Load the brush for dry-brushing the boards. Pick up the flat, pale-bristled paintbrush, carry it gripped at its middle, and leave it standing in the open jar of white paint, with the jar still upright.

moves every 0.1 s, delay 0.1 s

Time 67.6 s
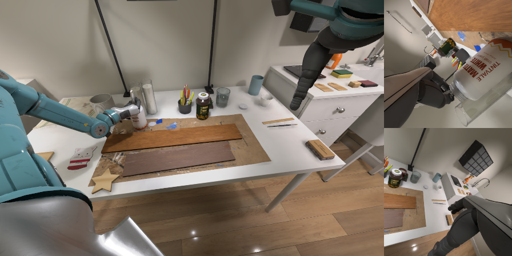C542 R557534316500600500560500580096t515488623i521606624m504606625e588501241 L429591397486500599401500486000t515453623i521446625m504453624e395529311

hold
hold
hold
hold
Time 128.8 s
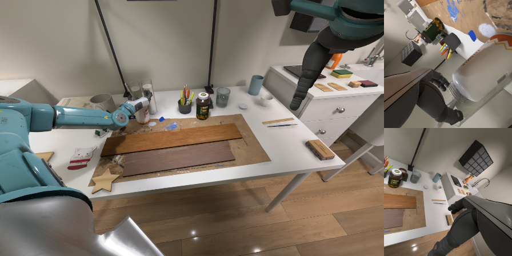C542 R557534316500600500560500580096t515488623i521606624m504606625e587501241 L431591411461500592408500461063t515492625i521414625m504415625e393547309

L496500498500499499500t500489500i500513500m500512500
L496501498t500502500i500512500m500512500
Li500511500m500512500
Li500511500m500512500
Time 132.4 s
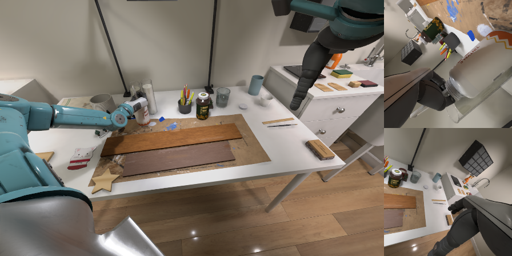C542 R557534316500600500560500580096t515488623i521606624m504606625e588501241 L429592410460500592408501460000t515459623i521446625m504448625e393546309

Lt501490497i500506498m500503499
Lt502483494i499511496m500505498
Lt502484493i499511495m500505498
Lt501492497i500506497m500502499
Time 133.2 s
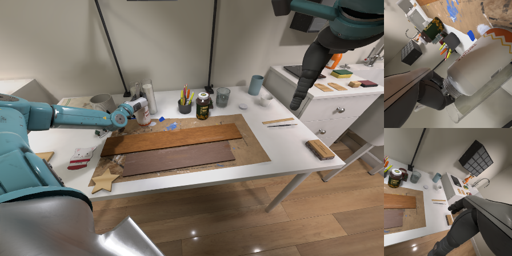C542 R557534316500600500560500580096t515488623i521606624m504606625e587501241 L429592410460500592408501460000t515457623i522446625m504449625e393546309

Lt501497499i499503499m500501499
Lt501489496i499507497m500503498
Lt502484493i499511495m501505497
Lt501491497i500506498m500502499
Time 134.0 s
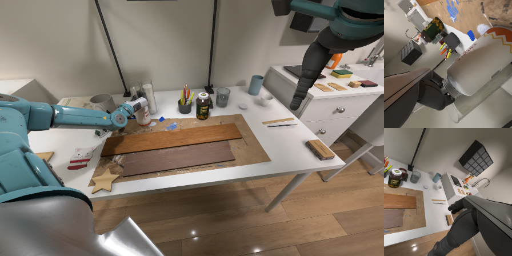C542 R557534316500600500560500580096t515488623i521606624m504606625e588501241 L429592410460500592408501460000t515457623i522446625m504449625e393546309

Lt500499500
Lt501493498i499505499m500502499
Lt502485494i499510496m500504497
Lt502483493i498511495m500505497
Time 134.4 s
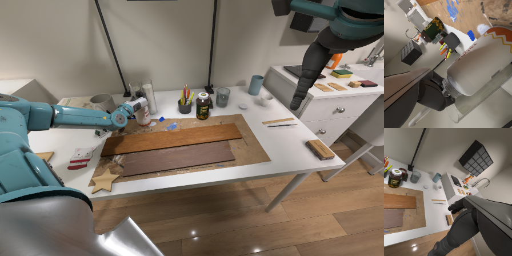C542 R557534316500600500560500580096t515488623i521606624m504606625e587501241 L429592410460500592408501460000t515457623i522446625m504449625e393546309

Lt501492497i499506498m500502499
Lt501502500i500499500m500499501
Lt501503501
hold
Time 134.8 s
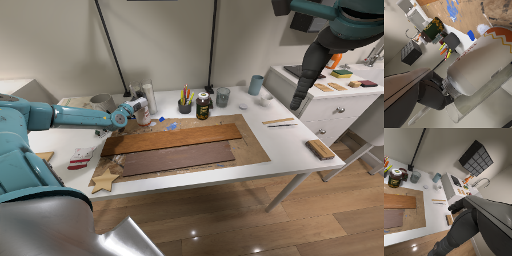C542 R557534316500600500560500580096t515488623i521606624m504606625e588501241 L429592410460500592408501460000t514455622i521446625m504450624e393546309

hold
Li500501500
Lt501493498i499505499m501502499
Lt502486495i499510497m501504498
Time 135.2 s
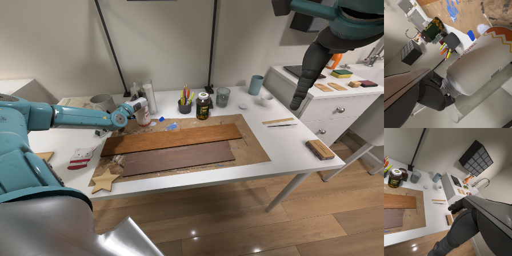C542 R557534316500600500560500580096t515488623i521606624m504606625e587501241 L429592410460500592408501460000t515458623i522446625m504449625e393546309

Lt502483493i499511495m501505497
Lt501492497i500506498m500502499
Lt500501500i499500500m500499500
Lt500503500i500499500
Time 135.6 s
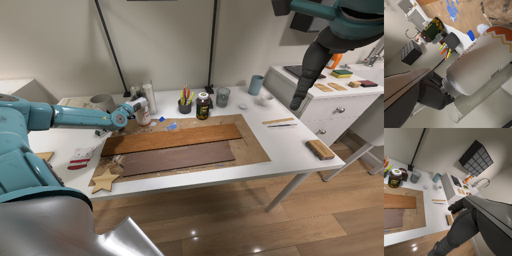C542 R557534316500600500560500580096t515488623i521606624m504606625e588501241 L429592410460500592408501460000t515455622i522447625m505450624e393546309

hold
hold
Li500501500
Lt500497499i499503499m500501500
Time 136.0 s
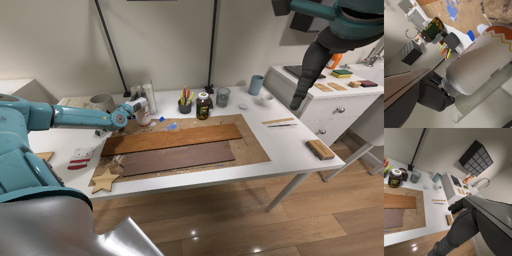C542 R557534316500600500560500580096t515488623i521606624m504606625e588501241 L429592410460500592408501460000t515458622i522446625m505449624e393546309

Lt501489497i499508498m500503499
Lt502483494i499511496m500505498
Lt501491498i499506498m500503499
Lt500501500i500500499m500499500
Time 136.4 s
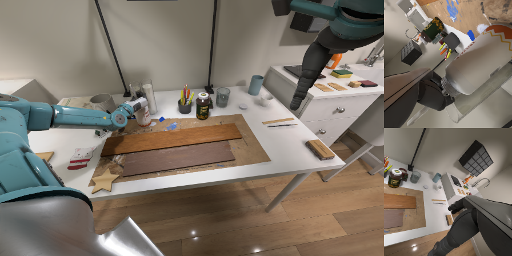C542 R556534316500600500560500580096t515488623i521606624m504606625e588501241 L429592410460500592408501460000t515455622i522448625m504450624e393546309

Lt500502500i499500500
hold
Li500501500m500501500
hold
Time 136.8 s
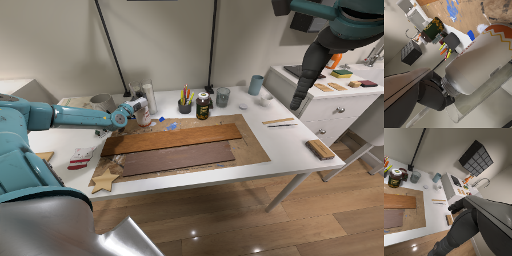C542 R557534316500600500560500580096t515488623i521606624m504606625e587501241 L429592410460500592408501460000t515457623i521446625m504449624e393546309

Lt500499500
hold
Li500501499
hold
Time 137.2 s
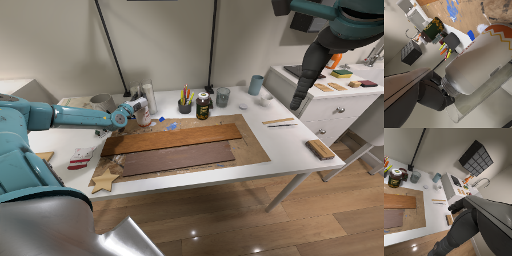C542 R557534316500600500560500580096t515488623i521606624m504606625e588501241 L429592410460500592408501460000t514458623i522447625m504449625e393546309

Li499502499
Li499502500
Li499501500m500499500
Lt500502501i500499500m500497500
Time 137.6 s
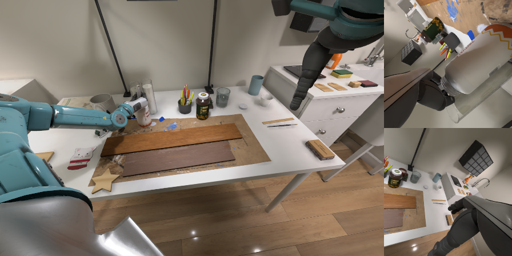C542 R557534316500600500560500580096t515488623i521606624m504606625e588501241 L429592410460500592408501460000t515457623i521447625m504449625e393546309

Lt500505501i500498500m500495500
Li500498500
L501500498
L502500495i500499500
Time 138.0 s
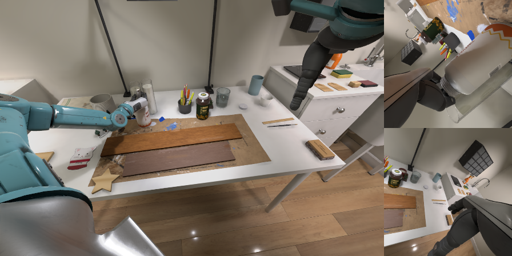C542 R557534316500600500560500580096t515488623i521606624m504606625e588501241 L429592410460500592408501460001t514461624i521445625m504445625e393546309

L502499493500500501500
L502499493t501501500
L503500493
L502500494
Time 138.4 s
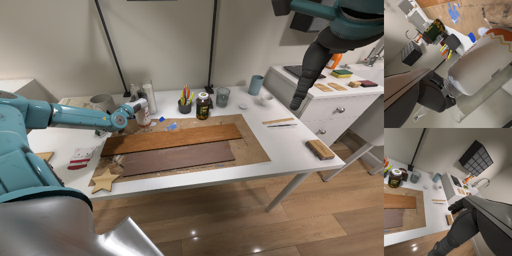C542 R557534316500600500560500580096t515488623i521606624m504606625e587501241 L430591407460500592408500460003t514463624i521444625m504444625e393543309

L501500496
hold
hold
hold
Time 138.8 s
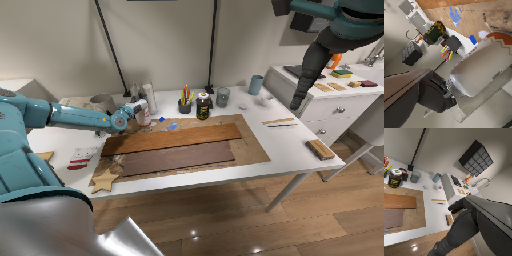C542 R556534316500600500560500580096t515488623i521606624m504606625e587501241 L431591406460500592408500460004t515463624i521444625m504444625e393542309

hold
hold
hold
hold
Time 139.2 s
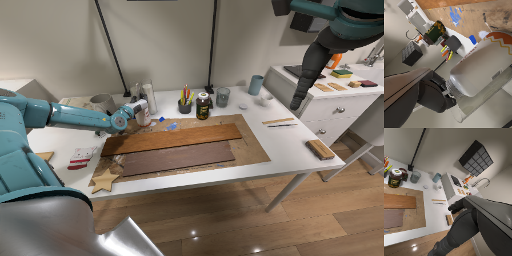C542 R556534316500600500560500580096t515488623i521606624m504606625e587501241 L431591406460500592408500460004t515463624i521444625m504444625e393542309

L502500495
L504500490499501500500
L505499488t500499500
L505499488
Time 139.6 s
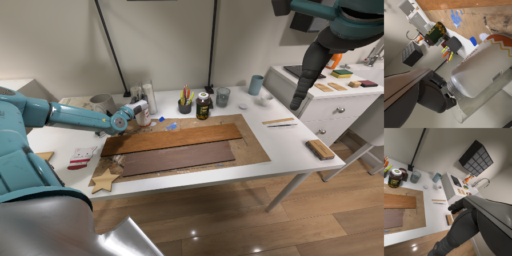C542 R557534316500600500560500580096t515488623i521606624m504606625e588501241 L432592404461500592408500461005t515464624i521444625m504444625e393540309

L505501488
L504500489
L503499493
hold
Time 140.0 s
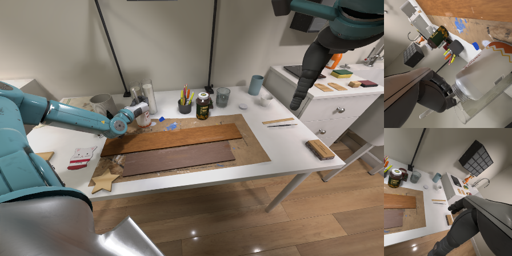C542 R557534316500600500560500580096t515488623i521606624m504606625e587501241 L434591399461501592408500461005t515464624i521443625m504444625e393537310

hold
Lt500498500
L500500500
hold
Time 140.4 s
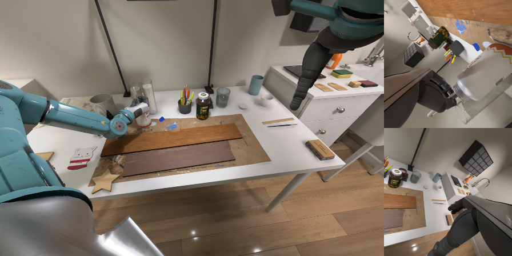C542 R557534316500600500560500580096t515488623i521606624m504606625e587501241 L434591398461501592408500461005t515464624i521443625m504444625e394537310

hold
hold
hold
Lm500500501
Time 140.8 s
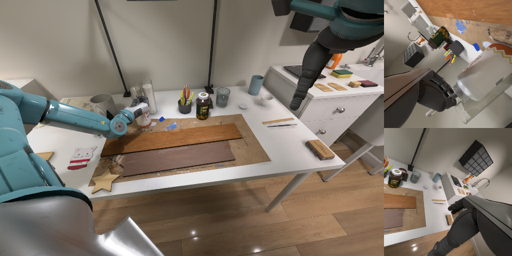C542 R557534316500600500560500580096t515488623i521606624m504606625e588501241 L434591398461501592408500461004t515463625i521443625m504444625e393537310

hold
hold
Lm500504500
Lt500497499i500502500m500502499
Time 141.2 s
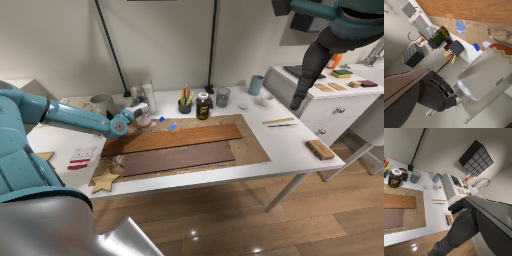C542 R557534316500600500560500580096t515488623i521606624m504606625e587501241 L434591398461501592408500461005t515463625i521443625m504443626e393537310

Lt501489497i500506498m500504498
Lt502482494i499511496m500505497
Lt502480492i499512495m500506497
Lt502480492i499513494m500507496
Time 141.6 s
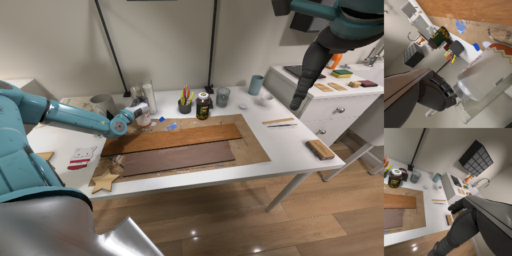C542 R557534316500600500560500580096t515488623i521606624m504606625e587501241 L434591398461501592408500461002t515461624i521444625m504445626e393537310

Li499513495
hold
Lm501507497
hold
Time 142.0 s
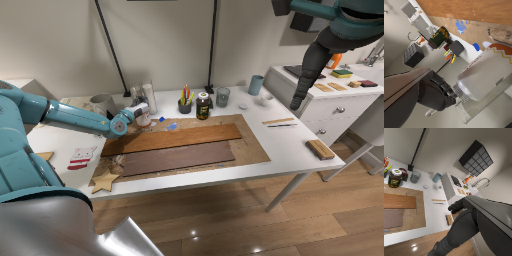C542 R557534316500600500560500580096t515488623i521606624m504606625e587501241 L434591398461501592408500461001t515461624i521444625m503445625e393537310

hold
hold
hold
hold
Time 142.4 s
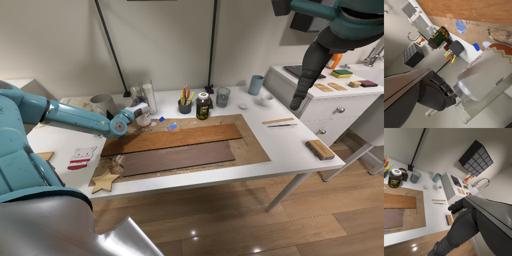C542 R557534316500600500560500580096t515488623i521606624m504606625e587501241 L434591398461501592408500461001t515461624i520444625m504445625e393537310

hold
hold
hold
hold
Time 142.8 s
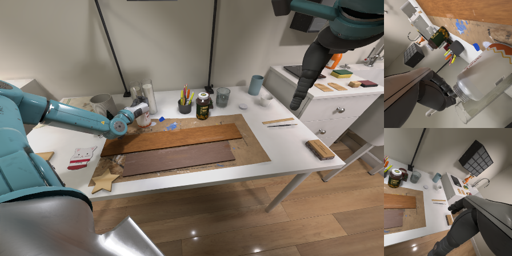C542 R557534316500600500560500580096t515488623i521606624m504606625e587501241 L434591398461501592408500461001t515461624i520444625m504445625e393537310

hold
hold
Lt501481492
hold
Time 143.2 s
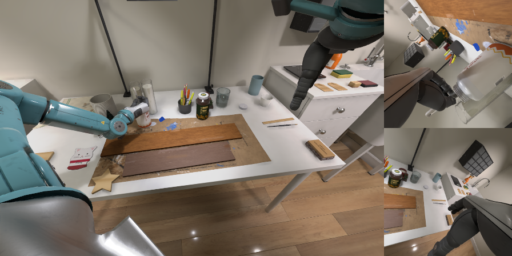C542 R557534316500600500560500580096t515488623i521606624m504606625e587501241 L434591398461501592408500461001t515461624i520444625m504445625e393537310

hold
hold
hold
hold
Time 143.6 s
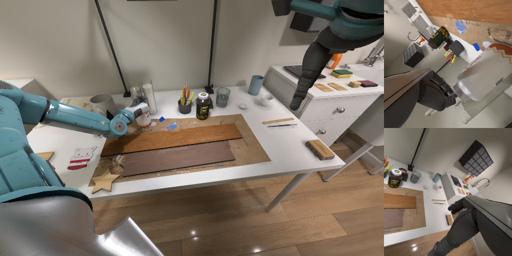C542 R557534316500600500560500580096t515488623i521606624m504606625e587501241 L434591398461501592408500461001t515460624i520444625m504445625e393537310

hold
hold
hold
hold
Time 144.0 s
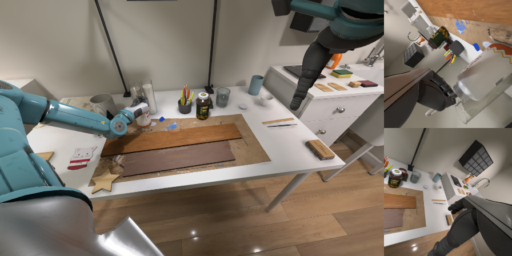C542 R557534316500600500560500580096t515488623i521606624m504606625e587501241 L434591398461501592408500461001t515460624i520444625m504445625e393537310

hold
hold
hold
hold
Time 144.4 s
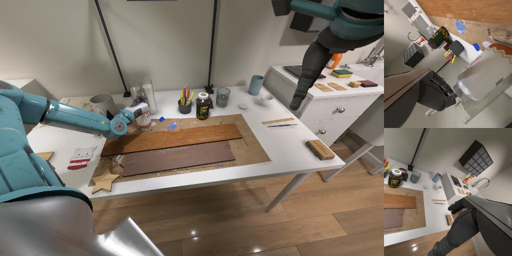C542 R557534316500600500560500580096t515488623i521606624m504606625e587501241 L434591398461501592408500461001t515460624i520444625m504445625e393537310

hold
hold
hold
hold
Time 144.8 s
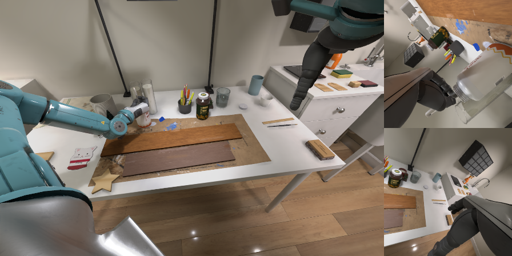C542 R557534316500600500560500580096t515488623i521606624m504606625e587501241 L434591398461501592408500461001t515460624i520444625m504445625e393537310

Lt501482493i500514494m500506497
hold
hold
hold
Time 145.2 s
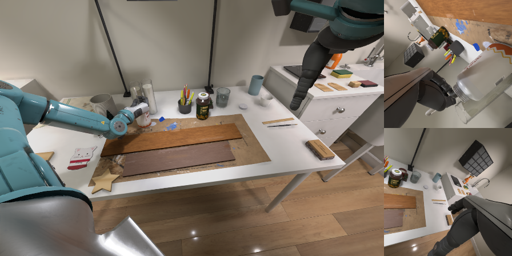C542 R557534316500600500560500580096t515488623i521606624m504606625e587501241 L434591398461501592408500461001t515461624i522445625m504445625e393537310

hold
hold
hold
hold
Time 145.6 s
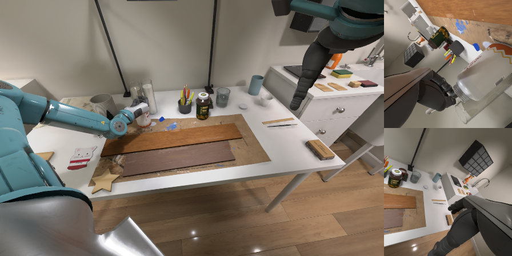C542 R557534316500600500560500580096t515488623i521606624m504606625e587501241 L434591398461501592408500461001t515461624i522445625m503444626e393537310

hold
hold
hold
hold
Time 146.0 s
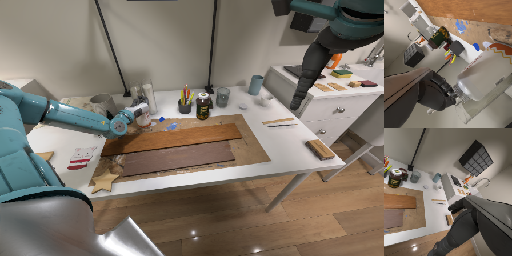C542 R557534316500600500560500580096t515488623i521606624m504606625e587501241 L434591398461501592408500461001t515461624i523445625m503444626e393537310

hold
hold
hold
hold
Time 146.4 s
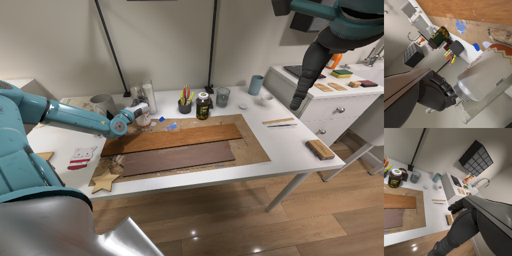C542 R557534316500600500560500580096t515488623i521606624m504606625e587501241 L434591398461501592408500461001t515461624i523446625m503444626e393537310

hold
hold
hold
hold
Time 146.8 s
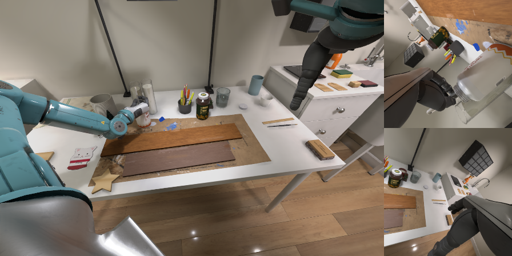C542 R557534316500600500560500580096t515488623i521606624m504606625e587501241 L434591398461501592408500461001t515461624i523446625m503444626e393537310

hold
Lt503481492m501508497
hold
hold
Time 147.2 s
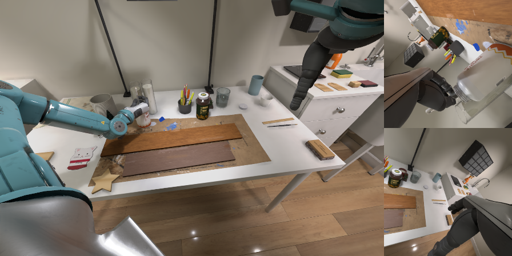C542 R557534316500600500560500580096t515488623i521606624m504606625e587501241 L434591398461501592408500461001t515461624i523446625m503444626e393537310

hold
hold
hold
hold
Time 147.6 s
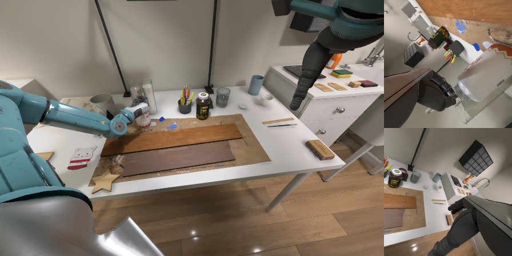C542 R557534316500600500560500580096t515488623i521606624m504606625e587501241 L434591398461501592408500461001t515461624i523446625m504445626e393537310

hold
hold
hold
hold
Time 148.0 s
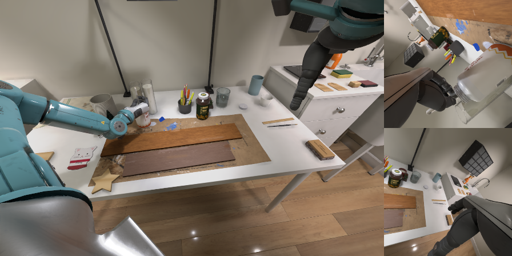C542 R557534316500600500560500580096t515488623i521606624m504606625e587501241 L434591398461501592408500461001t515461624i523446625m504445626e393537310

hold
hold
hold
hold
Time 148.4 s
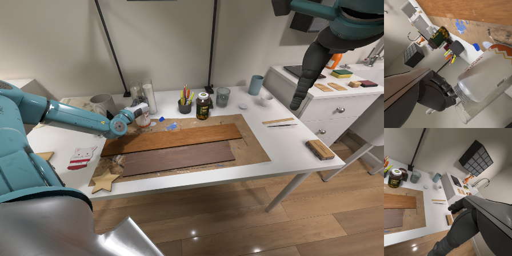C542 R557534316500600500560500580096t515488623i521606624m504606625e587501241 L434591398461501592408500461001t515461624i523446625m504445626e393537310

hold
hold
hold
hold
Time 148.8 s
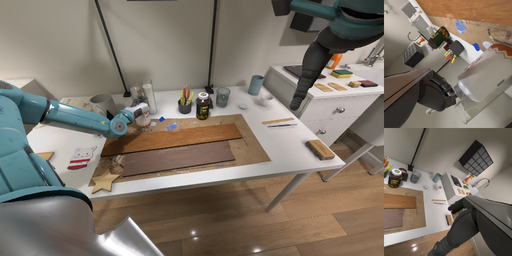C542 R557534316500600500560500580096t515488623i521606624m504606625e587501241 L434591398461501592408500461001t515461624i523446625m504445626e393537310

hold
hold
hold
hold
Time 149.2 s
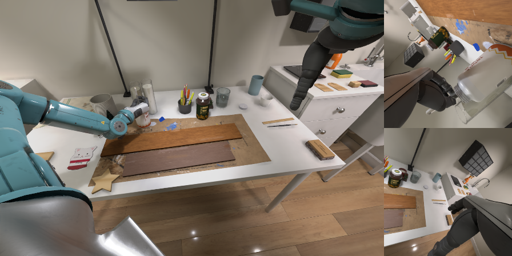C542 R557534316500600500560500580096t515488623i521606624m504606625e587501241 L434591398461501592408500461001t515461624i523446625m504445626e393537310

hold
hold
hold
hold
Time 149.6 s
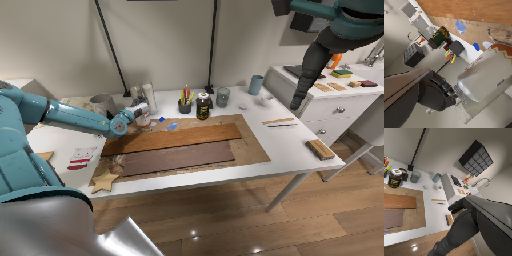C542 R557534316500600500560500580096t515488623i521606624m504606625e587501241 L434591398461501592408500461001t515461624i523446625m504445626e393537310

Lt504480493i497514494m501508496
hold
hold
Lt504480492i499512495m501507497
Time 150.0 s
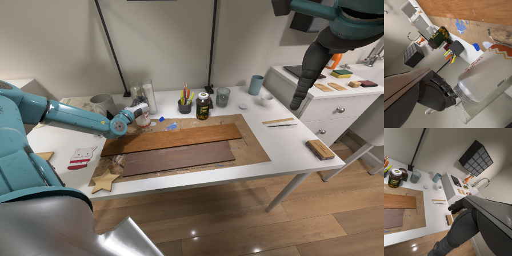C542 R557534316500600500560500580096t515488623i521606624m504606625e587501241 L434591398461501592408500461001t515462625i520446625m504445626e393537310

hold
hold
hold
hold
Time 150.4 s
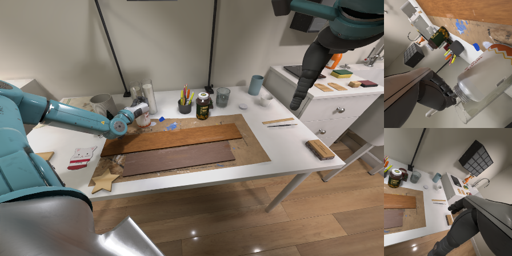C542 R557534316500600500560500580096t515488623i521606624m504606625e588501241 L434591398461501592408500461001t516461625i519445625m505446626e393537310

hold
hold
hold
hold
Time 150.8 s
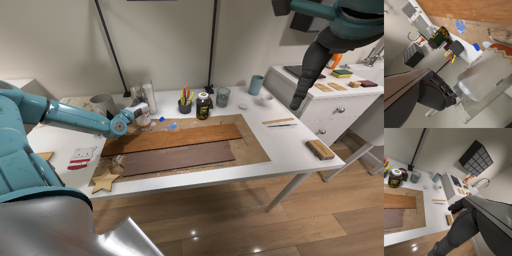C542 R557534316500600500560500580096t515488623i521606624m504606625e588501241 L434591398461501592408500461001t516461625i519445625m505446626e393537310

hold
hold
hold
Lt502480492m499505497
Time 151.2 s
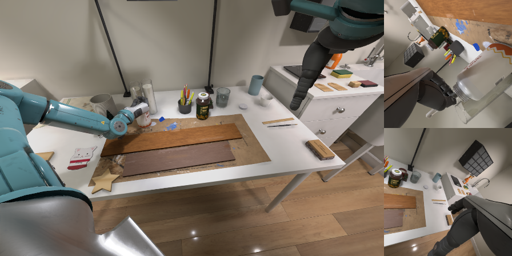C542 R557534316500600500560500580096t515488623i521606624m504606625e588501241 L434591398461501592408500461001t516461625i519445625m505446626e393537310

hold
hold
hold
hold
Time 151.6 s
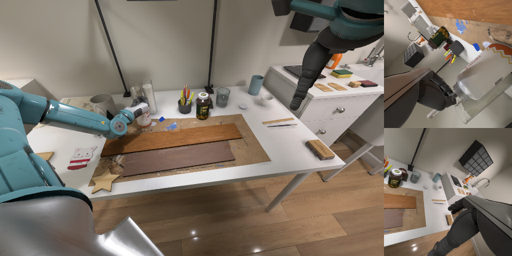C542 R557534316500600500560500580096t515488623i521606624m504606625e587501241 L434591398461501592408500461001t516461625i519445625m504446625e393537310

hold
hold
hold
hold
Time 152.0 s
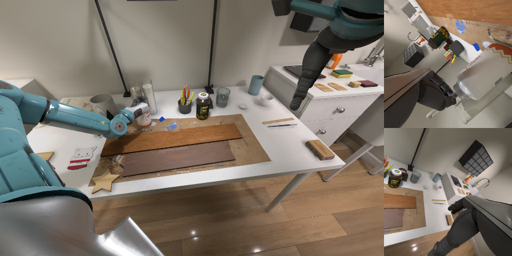C542 R557534316500600500560500580096t515488623i521606624m504606625e587501241 L434591398461501592408500461001t516461625i519445625m504446625e393537310

hold
Lt501480492
hold
hold
